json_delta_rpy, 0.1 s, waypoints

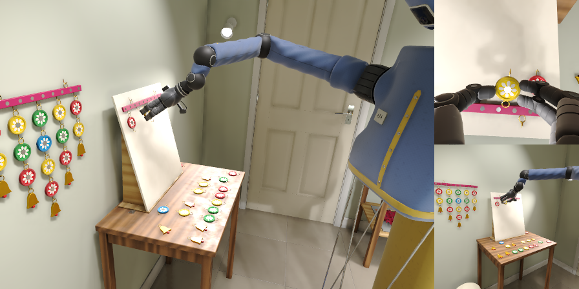R 962 -402 402, 76 -24 -61, 29 96 -1, 39, tips 0 -31 159, 15 32 161, -15 31 160. Base. Camera 771 805 720, -9 -93 -35, -100 7 6

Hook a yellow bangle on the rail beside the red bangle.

{"arm": {"position": {"x": 3.5, "y": -0.5, "z": -0.7}, "rotation": {"roll": -1.0, "pitch": -0.3, "yaw": 0.5}, "grip": 0.17, "thumb": {"thumb_x": 0.0, "thumb_y": 12.3, "thumb_z": -5.4}, "index": {"index_x": 0.0, "index_y": -9.7, "index_z": -3.7}, "middle": {"middle_x": 0.0, "middle_y": -8.1, "middle_z": -2.6}}, "base": {"forward": -0.1, "left": 0.8, "turn_left": 0.0}}
